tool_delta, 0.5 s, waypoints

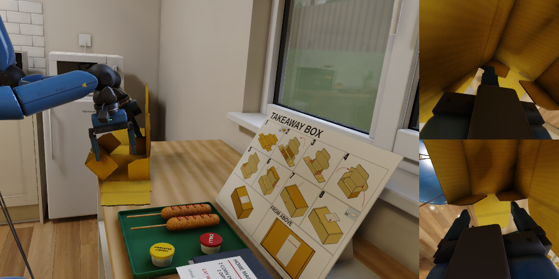R -257 318 955, 16 98 6, 93 -17 34, 94. L -247 330 1235, 42 89 16, -83 46 -31, 0. Base. Camera 417, 2 26 97, 100 -7 0

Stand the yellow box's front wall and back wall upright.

R529457470499497515500 L499508510497500500500
